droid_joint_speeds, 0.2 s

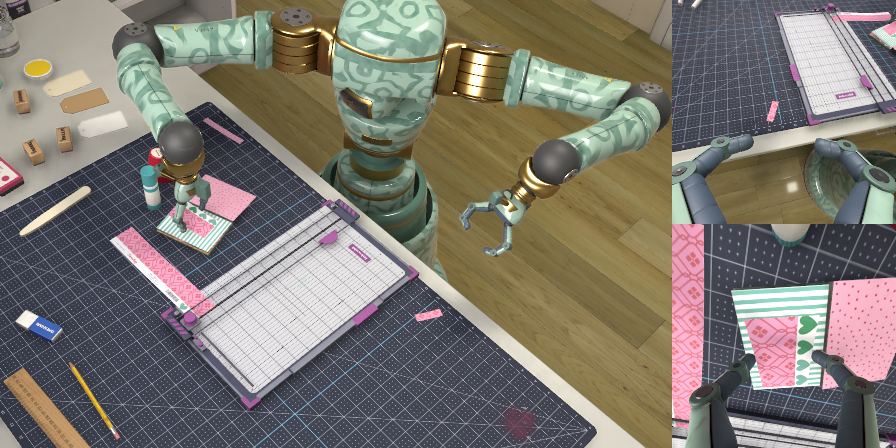R joints 107 74 -93 115 93 -90 -122, 380 -271 795, 1 2 -100, -96 28 0, 44, tips 0 -28 97, 0 27 97. L joints 132 84 -109 127 -75 53 -98, 399 191 889, 46 -54 -71, -76 -64 0, 42, tips 0 27 84, 0 -26 85. Torso joints 192. Camera 1195 85 1838, -63 -9 -77, -20 98 5

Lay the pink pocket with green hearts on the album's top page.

[-0.09, 0.00, -0.03, 0.00, -0.08, 0.10, -0.01, 0.52, 0.000, 0.000, 0.000, 0.000, 0.000, 0.000, 0.00, 0.00, 0.00, 0.00, 0.00, 0.00, 0.00, 0.50, 0.000, 0.000, 0.000, 0.000, 0.000, 0.000, 0.000]
